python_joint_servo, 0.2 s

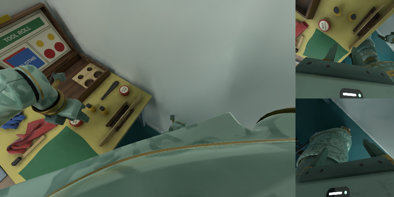R joints -23 -1 -8 97 18 -81 32, 186 -193 606, 0 0 -100, 0 -100 0, 110. L joints 52 45 -57 137 124 -142 110, 318 180 959, -1 0 -100, -43 -90 1, 45. Torso joints 353. Base. Head -18 63. Camera 121 -20 1369, 43 -14 -89, -31 -95 0
right.servo_j([-0.402, -0.009, -0.145, 1.701, 0.322, -1.418, 0.558])
right.gripper.move(0.110)
left.servo_j([0.909, 0.785, -0.996, 2.389, 2.171, -2.484, 1.916])
left.gripper.move(0.045)
torso.move(0.353)
base.move(0.000, 0.000, 0.000)
head.move(-0.311, 1.103)

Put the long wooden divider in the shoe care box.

right.servo_j([-0.400, -0.009, -0.145, 1.699, 0.322, -1.418, 0.558])
left.servo_j([0.910, 0.783, -0.997, 2.388, 2.171, -2.484, 1.916])
base.move(0.009, 0.011, -0.112)
